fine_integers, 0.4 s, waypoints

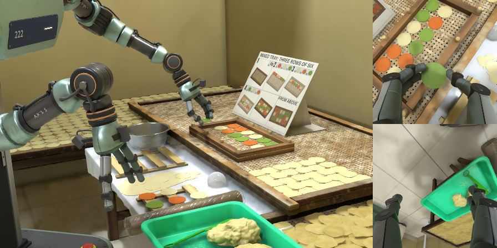R 452 -259 229, 20 0 -98, 0 100 0, 126, tips 0 -75 146, 12 74 147, -12 74 147. L 405 612 144, 50 -6 -87, -29 -95 -10, 43, tips 0 30 145, 12 -25 146, -12 -34 147. Base. Camera 885 -1208 653, -28 92 -27, 96 28 -5
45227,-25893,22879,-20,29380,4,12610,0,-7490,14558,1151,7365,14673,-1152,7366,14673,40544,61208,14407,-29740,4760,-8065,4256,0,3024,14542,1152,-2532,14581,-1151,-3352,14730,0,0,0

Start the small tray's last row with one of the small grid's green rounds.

45226,-25900,22879,-18,29383,6,12610,0,-7487,14560,1152,7360,14675,-1151,7360,14675,39625,69468,12273,-29488,1752,-7856,2769,0,2441,14435,1151,-2605,14602,-1152,-2515,14594,2,2,1
